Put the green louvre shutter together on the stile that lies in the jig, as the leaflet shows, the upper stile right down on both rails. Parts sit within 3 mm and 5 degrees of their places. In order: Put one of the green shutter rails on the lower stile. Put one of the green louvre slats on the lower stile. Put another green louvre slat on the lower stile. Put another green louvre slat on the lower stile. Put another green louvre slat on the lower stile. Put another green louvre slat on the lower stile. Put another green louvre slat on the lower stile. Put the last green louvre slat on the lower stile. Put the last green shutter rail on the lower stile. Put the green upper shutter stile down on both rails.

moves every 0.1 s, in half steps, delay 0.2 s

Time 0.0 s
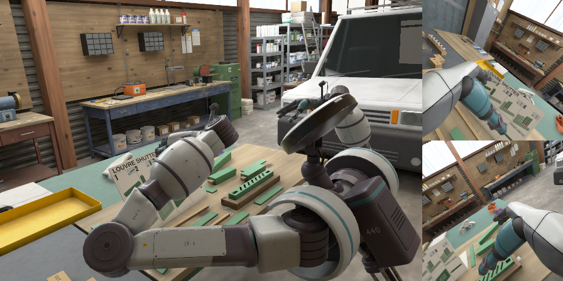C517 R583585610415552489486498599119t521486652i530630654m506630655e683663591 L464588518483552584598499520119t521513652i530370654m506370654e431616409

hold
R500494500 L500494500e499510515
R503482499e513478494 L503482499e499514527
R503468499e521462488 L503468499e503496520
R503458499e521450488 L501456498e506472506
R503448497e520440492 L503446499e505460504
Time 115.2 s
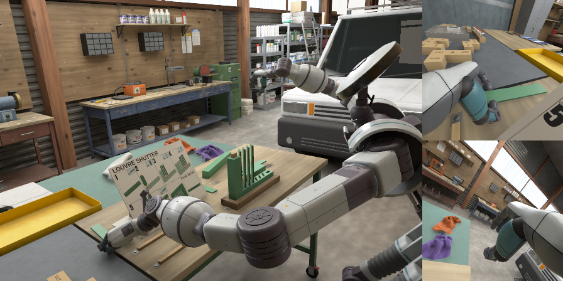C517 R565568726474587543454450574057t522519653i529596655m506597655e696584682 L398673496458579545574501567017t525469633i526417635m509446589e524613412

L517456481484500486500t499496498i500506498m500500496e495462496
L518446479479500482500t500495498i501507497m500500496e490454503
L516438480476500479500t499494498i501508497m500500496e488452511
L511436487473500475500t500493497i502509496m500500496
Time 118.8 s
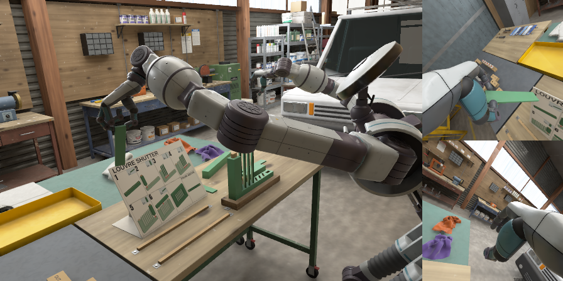C517 R565568726474587543454450574057t522519653i529596655m506597655e696584682 L419564510502599489591502542018t524469634i526417636m509444579e516552449

L571494588489536494500t501491496i502512495e500492519
L572492589489536496500t501489495i502513494e501488522
L575494588487536495500t501487495i503514494e503488522
L578494585486538497500t501486494i503516493e500490523
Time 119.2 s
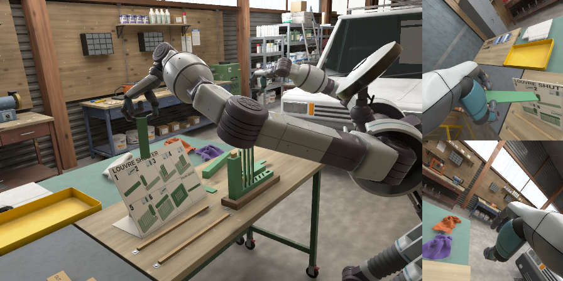C517 R565568726474587543454450574057t522519653i529596655m506597655e696584683 L434562529501598479599503516018t525469634i525417636m509444579e516549452

L579494583488538498500e503486522
L580494581488536498500
L583492578487536500500
L585492577489536500500
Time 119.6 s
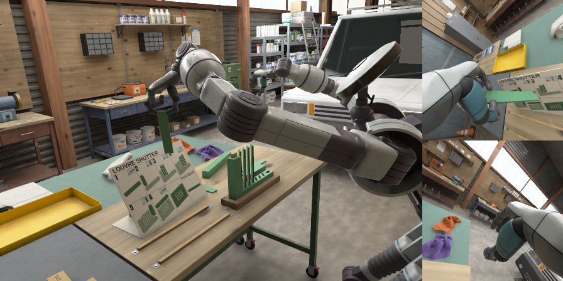C517 R565568726474587543454450574057t522519653i529596655m506597655e696584682 L451561547494595470599502488018t525469634i526417636m509444579e517546457

L587494573489536500500e506482525
L588494569489536502500
L591492566488536504500
L593494562488536504500
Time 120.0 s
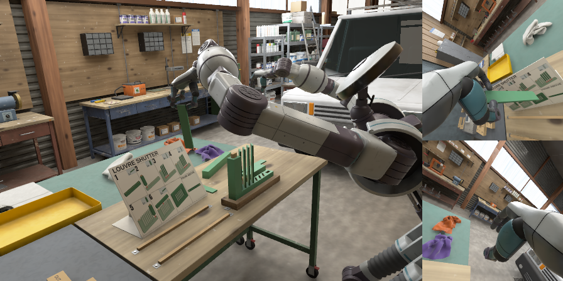C517 R565568726474587543454450574057t522519653i529596655m506597655e696584682 L470559563483592464592502461018t525469634i526417636m509444579e518543463

L595494561490538505500e508482526
L596494559490536505500e510478525
L599494556492536506500e509482529
L600494552491536507500e509484529
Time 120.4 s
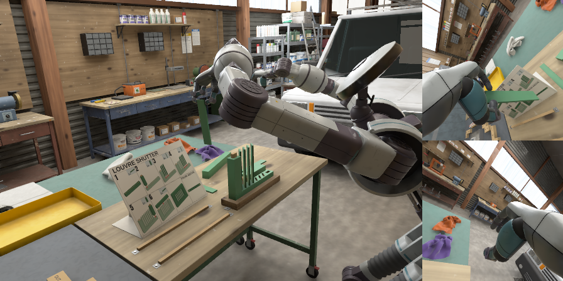C517 R565568726474587543454450574057t522519653i529596655m506597655e696584683 L490557576468587462578502437018t525469634i526417636m509444579e519539469

L601492550491536507500e509484529
L604492549493536508500e511482529
L605496545493536508500e511482529
L604498543493536508500e511484529
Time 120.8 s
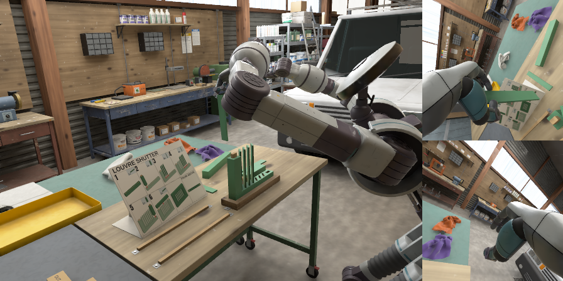C517 R565568726474587543454450574057t522519653i529596655m506597655e696584682 L511556588452582468557501418018t525469634i526417636m509444579e521535476

L601506540495536509500e510488531
L595522538497534509500e506496530
L582542531497528508500
L567564526497522508500
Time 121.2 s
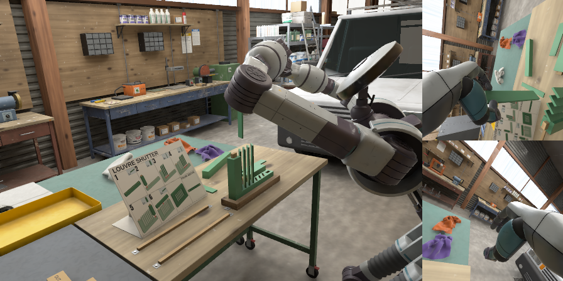C517 R565568726474587543454450574057t522519653i529596655m506597655e696584682 L533557597438576479534501406018t525469634i526417636m509444579e524532483

L551584518498518506500
L541598515499516504500e486538523
L534610512499514502500e484542522
L534608512499512502500e486542527
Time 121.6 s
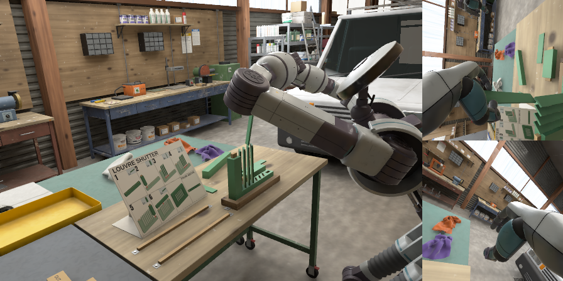C517 R565568726474587543454450574057t522519653i529596655m506597655e696584683 L545574602432572487519501402018t525469634i526417636m509444579e522538489

L535604510499510502500e486544529
L529602508499510502500t500488495i502514494e486546527
L513584505499510502500t500490496i502512495e486542514
L499570497499508502500i502511495e487538502
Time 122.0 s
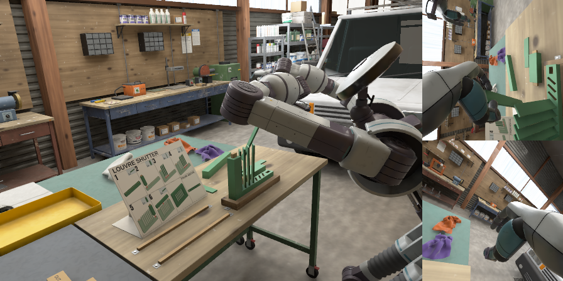C517 R565568726474587543454450574057t522519653i529596655m506597655e696584682 L551596604429570492511500401018t525469634i526417636m509444579e519547495

L486550491t500494498i501508497m500500499e487530489
L477530488t500494497
L478516490t500493497i501509496
L485510495t500494497i501508497
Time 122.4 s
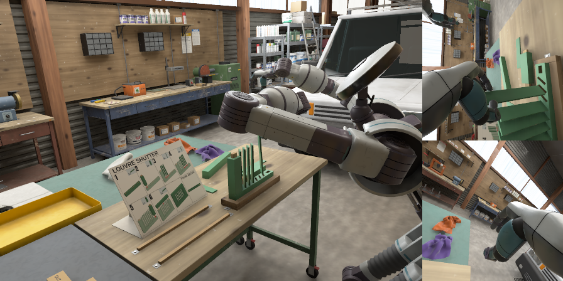C517 R565568726474587543454450574057t522519653i529596655m506597655e696584682 L549608603428569495508500400018t525469634i526417636m509444578e516553494

L492504497m500500501
L498500499
hold
hold
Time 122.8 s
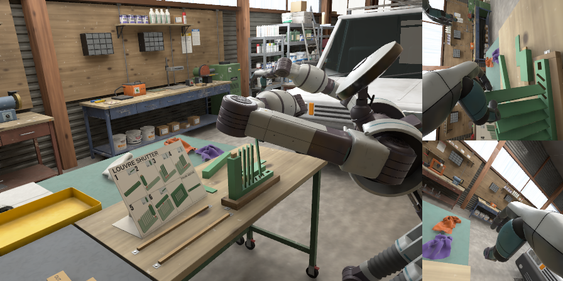C517 R565568726474587543454450574057t522519653i529596655m506597655e696584682 L547609602428570495508500400018t525469634i525417636m509444579e515555491

hold
hold
hold
hold
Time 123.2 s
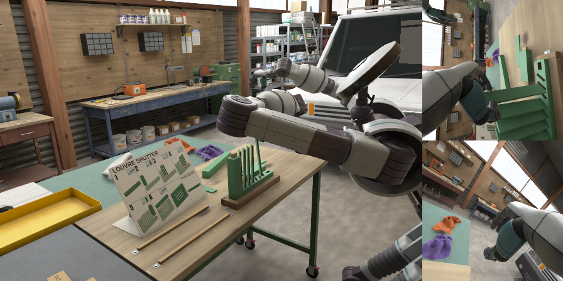C517 R565568726474587543454450574057t522519653i529596655m506597655e696584682 L547609602428570495508500400018t525469634i525417636m509444579e515555491

hold
L498504495500502506500
L497508490500502511500
L496512488500500513500
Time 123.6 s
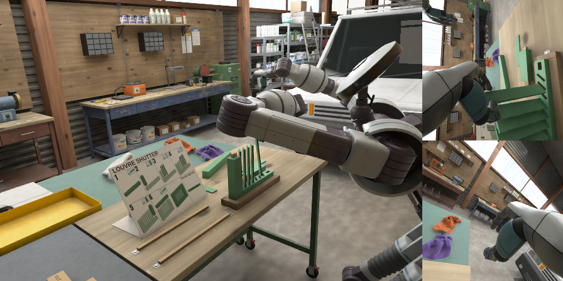C517 R565568726474587543454450574057t522519653i529596655m506597655e696584682 L547609602427568495507500400018t525469634i525417636m509444579e515555491

L495512490500500513500
L498506495499500508500
L499502497499500504500
hold
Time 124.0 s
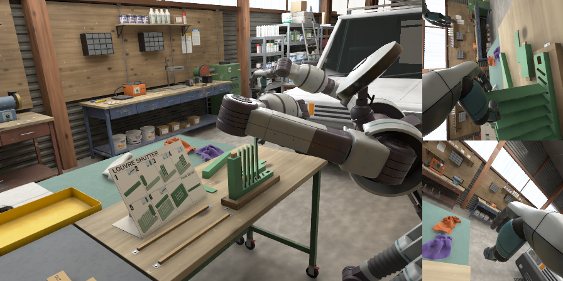C517 R565568726474587543454450574057t522519653i529596655m506597655e696584682 L546611600422562495507501400018t525469634i525417636m509444579e516554492

hold
L498502499
L496506499
L496508499
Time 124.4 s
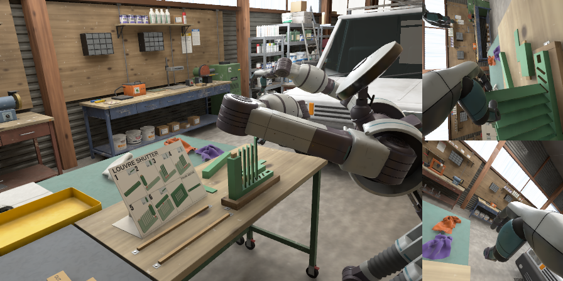C517 R565568726474587543454450574057t522519653i529596655m506597655e696584682 L545611600421562495507501400018t525469634i525417636m509444579e516554492

L498508499
L500508500
L500508500
L500508500
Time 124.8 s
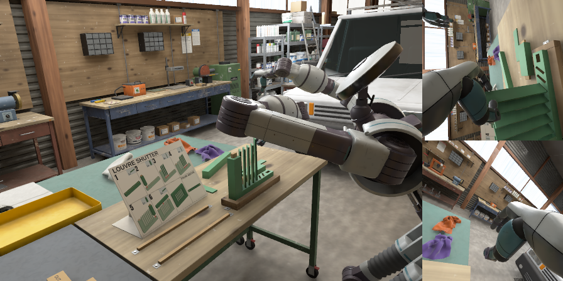C517 R565568726474587543454450574057t522519653i529596655m506597655e696584682 L545613600421562495507501400018t525469634i525417636m509444579e515556492

L500506500
hold
hold
hold
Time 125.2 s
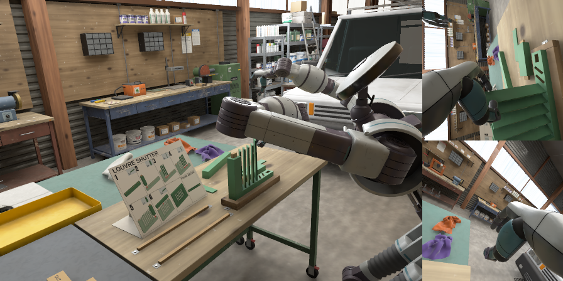C517 R565568726474587543454450574057t522519653i529596655m506597655e696584682 L545614600421562495507501400018t525469634i525417636m509444579e515556492

L502502501
L504506501499500502500e504494508
L506510500
L506512500501500503500
L502514501
L500514500
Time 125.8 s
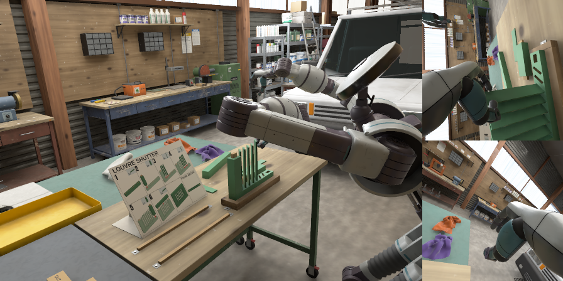C517 R565568726474587543454450574057t522519653i529596655m506597655e696584682 L546616600421561495507501400018t525469634i525417636m509444579e515556494

L500512500
L500508500
L500506500
Lt499493497i502510496
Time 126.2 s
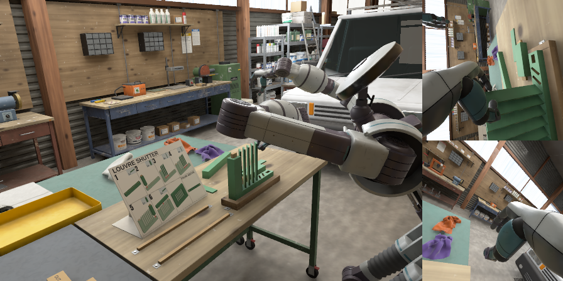C517 R565568726474587543454450574057t522519653i529596655m506597655e696584683 L546618600420560495507501400018t524469634i525417636m509444579e515558495

Lt500491496i502511495
Lt500490496i502513494
Lt501492497i502510496
L500500500t501497499i501504499
Lt501500500i500499500
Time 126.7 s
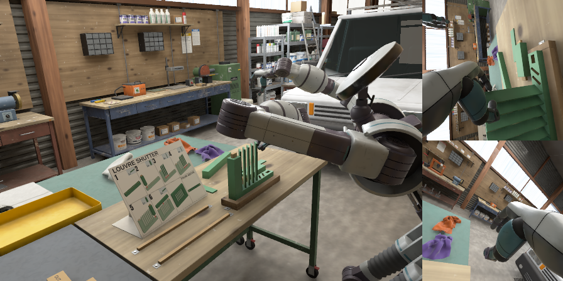C517 R565568726474587543454450574057t522519653i529596655m506597655e696584682 L546619600420560495507501400018t523469634i525417636m509444579e515558495

L498500499t500501500
Lt500502500i500499500
Lt500503500i500497500m500501502
Lt500505499i499494499m500501507
Lt501506501i499492499m500500507
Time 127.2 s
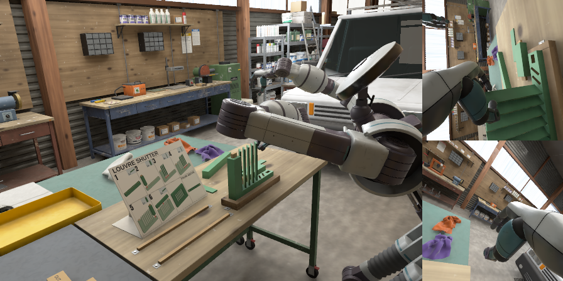C517 R565568726474587543454450574057t522519653i529596655m506597655e696584682 L546619600421560495507501400020t523470634i526416636m509444579e515558494

Lt501504500i499495499m500500507
L500494500m500500506
L500488500m500501506
L502478501
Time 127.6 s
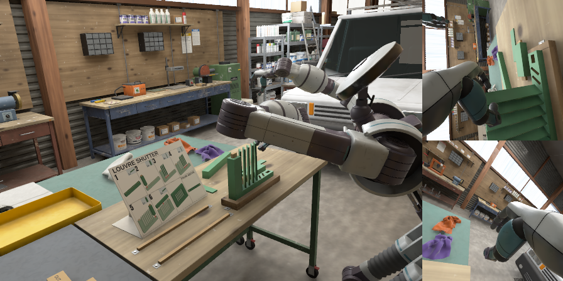C517 R565568726474587543454450574057t522519653i529596655m506597655e696584682 L546618600421560495507501400029t524476634i525408635m509445588e515558494

L506468500e509474499
L511458500
L515456501
L515464501
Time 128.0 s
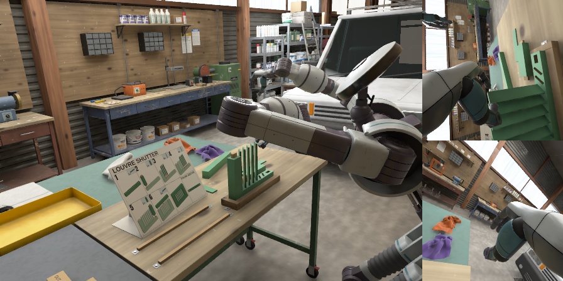C517 R565568726474587543454450574057t522519653i529596655m506597655e696584683 L547613600420560495507501400029t524476633i524408635m509446592e516553494

L510474501
L506488502
hold
L500500500
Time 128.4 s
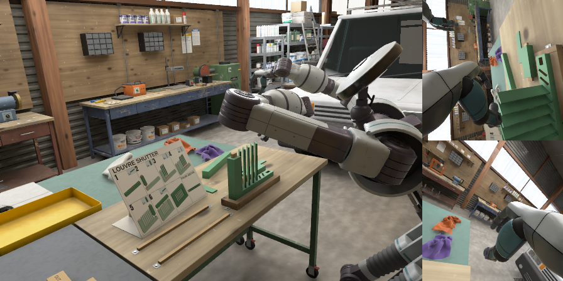C517 R565568726474587543454450574057t522519653i529596655m506597655e696584682 L549606600421561495507501400029t524476633i524408635m509446592e518550494

hold
hold
B501496500
B502488500
B504480500
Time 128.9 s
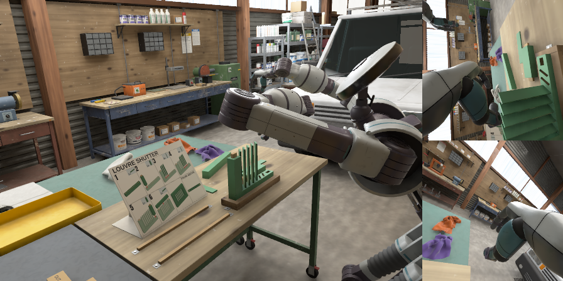C517 R565568726474587543454450574057t522519653i529596655m506597655e696584683 L550606600421560495507501400029t524476633i524408635m509446592e518550495

B505474500
B506470500
B506469500
B505470500
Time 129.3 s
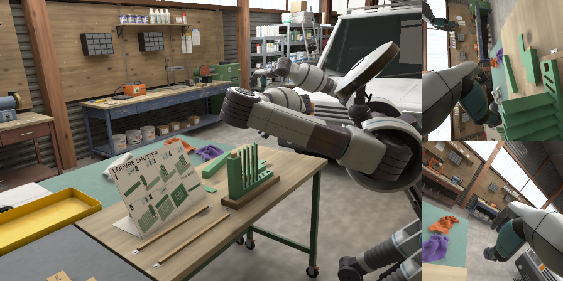C517 R567569737474587543454450574057t522519653i529596655m506597655e698584693 L552606611421560495507501400029t524476633i524408635m509446592e520550505

B505474500
B504480500
B502487500
hold
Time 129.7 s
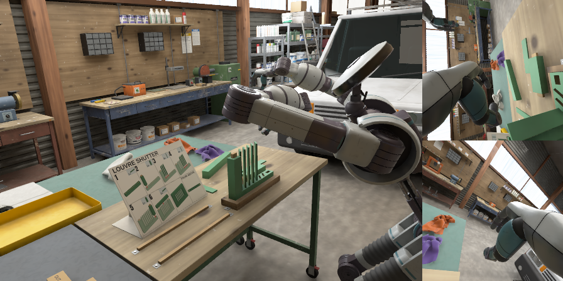C517 R569569749474587542454450574057t522519653i529596655m506597655e700584705 L554606623420560495507501400029t524476633i524408635m509446592e522550517

hold
hold
Ri500502500m500499500 B500499500
Rt499493501i498510501m500487494
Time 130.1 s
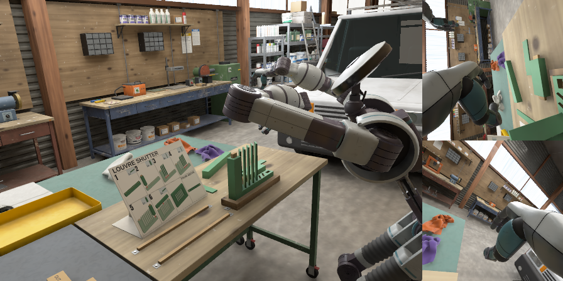C517 R569568749474587543454450574057t522519653i529596655m506597655e700584706 L554606623420560495507501400029t524476633i524408635m509446592e522550518

Rt499481501i495518501m501469476
Rt500473500i494526499m502462453
Rt501478499i495522497m502476455
Rt501486497m501490471
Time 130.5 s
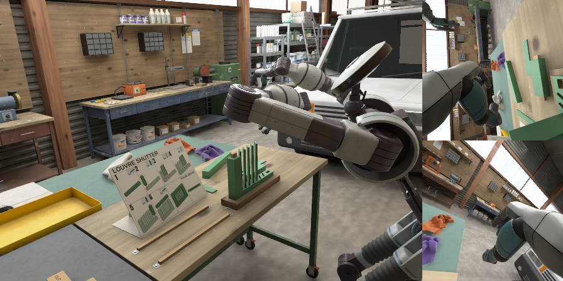C517 R570569751474587542454450574070t521500655i525617656m507563627e700584706 L554606625420560495507501400029t524476633i524408635m509446592e522550518

Rm501499486
Rm501499493
Rm500500495
hold
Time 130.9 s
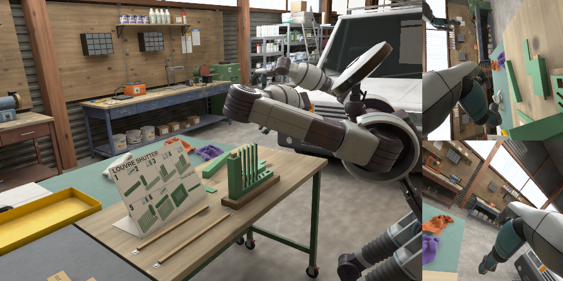C517 R570568750474587543454450574085t522487652i522629653m509555595e700584706 L554606624421560495507501400029t524476633i524408635m509446592e522550518

Rm500500499
hold
hold
hold
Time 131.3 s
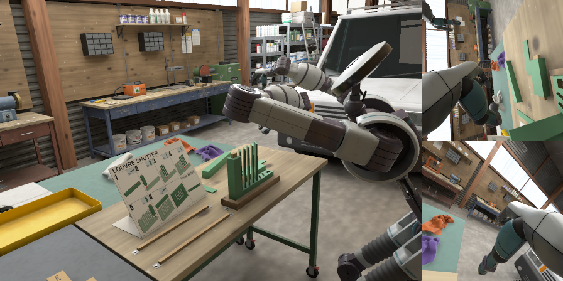C517 R570568750474587543454450574085t522486652i522629653m509554593e700584706 L554606624421560495507501400029t524476633i524408635m509446592e522550518

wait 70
R494508494495500502500
R486518486490500505500
R472534477480500508500
R461546467473498512500
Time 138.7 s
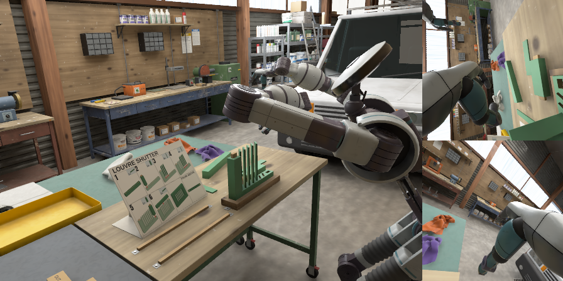C517 R568570748472588539455452575085t522486652i522629653m509554593e700584707 L554606624420560495507501400029t524476633i524408635m509446592e522550518

R454554461468498514500
R456556457466500513500
R458556456464502513500
R461554454464504513500
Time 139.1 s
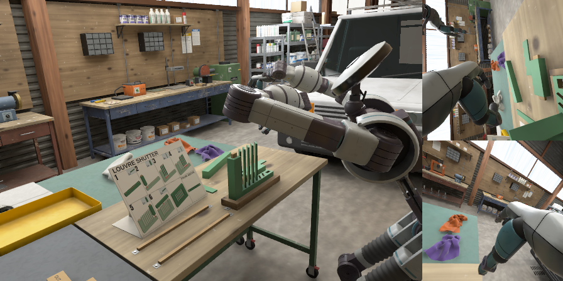C517 R558581739464591519458466584085t522486652i522629653m509554593e697584707 L554606624421560495507501400029t524476633i524408635m509446592e522550518

R463554455464504511500
R465552454464504511500
R467550455463506510500
R469548455463508508500
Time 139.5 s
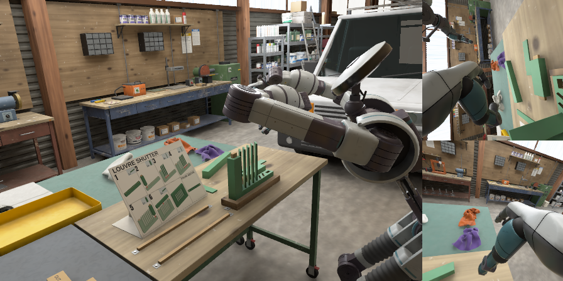C517 R550593729456590496463487592085t522486652i522629653m509554593e694585708 L554606624421560495507501400029t524476633i524408635m509446592e522550518

R472546454463508508500
R474544455464508506500
R475542455462510506500e487496500
R477542456463512504500
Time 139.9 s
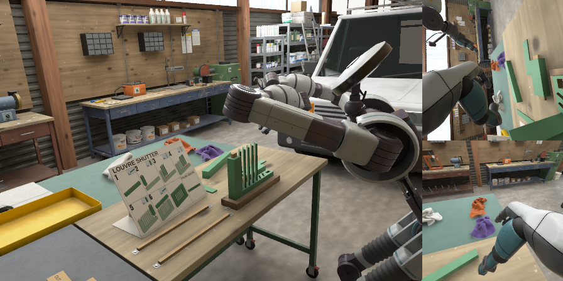C517 R543603718450583475469510595085t522486652i522629653m509554593e691585709 L554606624421560495507501400029t524476633i524408635m509446592e522550518

R479540457465512504500
R481540457463512502500
R480536459463512502500
R482534460464512500500
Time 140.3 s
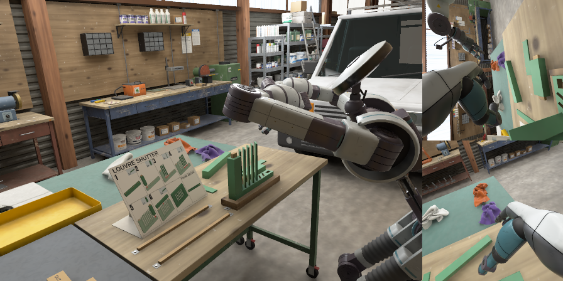C517 R538611707444571458477536591085t522486652i522629653m509554593e688585709 L554606624421560495507501400029t524476633i524408635m509446592e522550518

R483534458464514500500
R485532459466514499500
R484530461466514499500
R486528461465514498500
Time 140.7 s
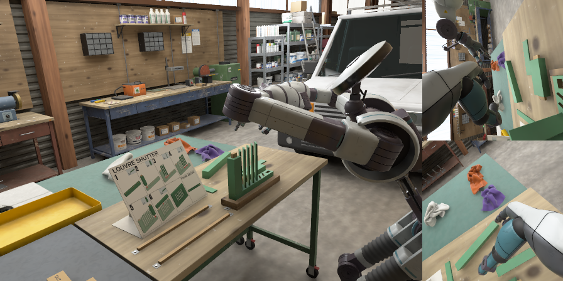C517 R534618698439558446486559580085t522486652i522629653m509554593e685587709 L554606624421560495507501400029t524476633i524408635m509446592e522550518

R488528462465516496500e489500502
R488526462465516496500e486496504
R486524461465514496500
R487522464466514494500
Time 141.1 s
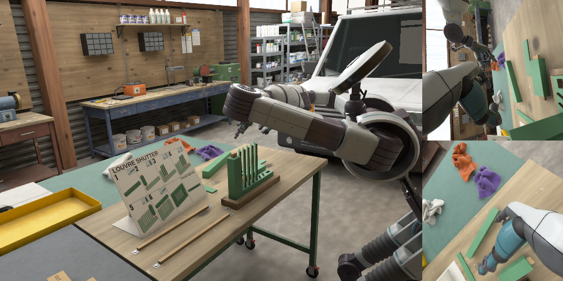C517 R530624689433544440496578563085t522486652i522629653m509554593e682587710 L554606624420560495507501400029t524476633i524408635m509446592e522550518

R489520466466516494500
R489520466467516492500
R489518466467516492500
R490516469468516493500
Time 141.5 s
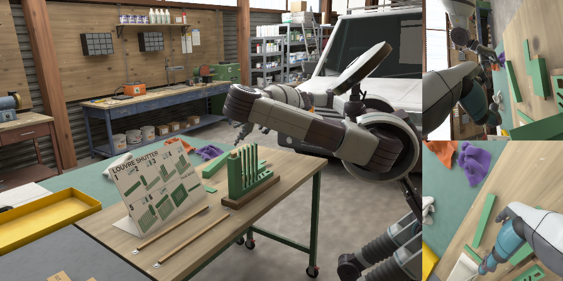C517 R527628681428532439505591541085t522486652i522629653m509554593e679588710 L554606624420560495507501400029t524476633i524408635m509446592e522550518

R495512479480510495500
hold
hold
hold
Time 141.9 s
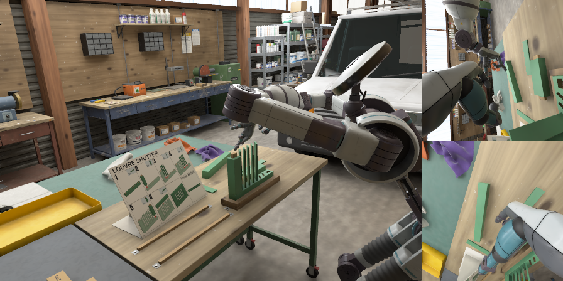C517 R526630677424525440511596526085t522486652i522629653m509554593e678589710 L554606624421560495507501400029t524476633i524408635m509446592e522550518

hold
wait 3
R494506487486506497500
R490512473473514493500
R488514468467518491500
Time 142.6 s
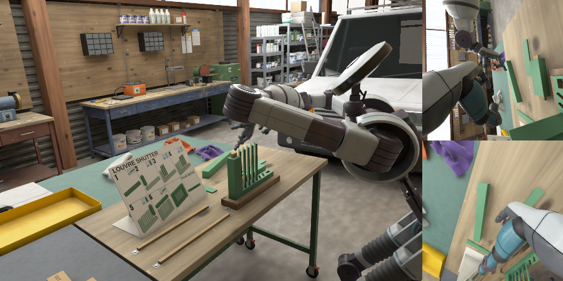C517 R525630676423523440512597522085t522486652i522629653m509554593e677589710 L554606624420560495507501400029t524476633i524408635m509446592e522550518

R488512468467516491500
R490510469467516491500
R489510471467516491500
R488508473467516491500
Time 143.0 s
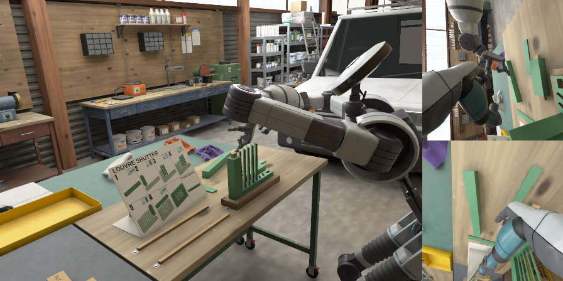C517 R522632669417515446520598496085t522486652i522629653m509554593e675591710 L554606624421560495507501400029t524476633i524408635m509446592e522550518

R488508473465516490500e489502500
R488506473466516488500
R488502474468516489500
R487502476468516489500
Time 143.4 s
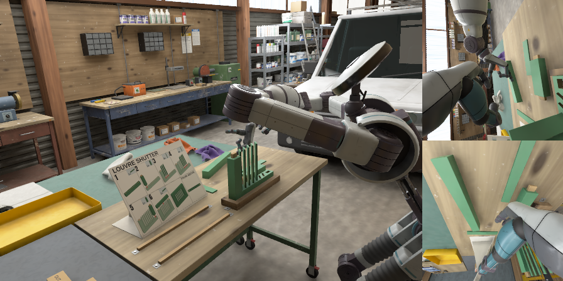C517 R520634663412509454525591469085t522486652i522629653m509554593e672592710 L554606624421560495507501400029t524476633i524408635m509446592e522550518

R487500476468516489500
R486500478468516489500
R485500478468516489500
R484498479467516491500
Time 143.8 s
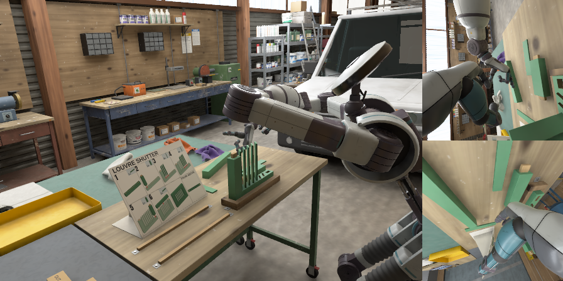C517 R516634659407507464527578444085t522486652i522629653m509554593e669593710 L554606624421560495507501400029t524476633i524408635m509446592e522550518

R486496480467516491500
R485494482468516489500
R483492483468516489500
R482492485468516489500
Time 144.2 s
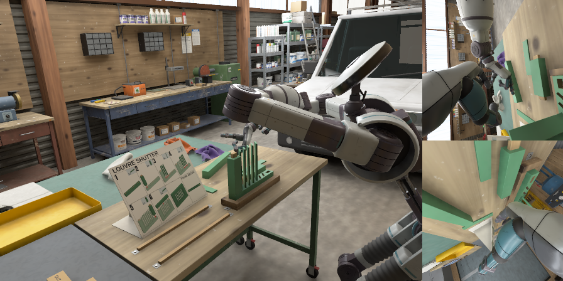C517 R513633655404507474525560424085t522486652i522629653m509554593e667595710 L554606624421560495507501400029t524476633i524408635m509446592e522550518

R481492487468516489500e487502500
R481488487467516491500
R481486489467516491500
R481488489468516489500
